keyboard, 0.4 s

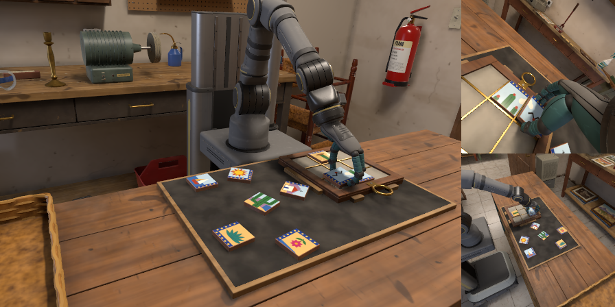R 261 323 645, 8 99 11, 48 6 -87, 48, tips 13 9 105, 17 69 105, 3 69 105. Base. Camera 372, 2 41 91, 100 -5 0

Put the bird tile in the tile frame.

> f2 s3 k2 l1 x15
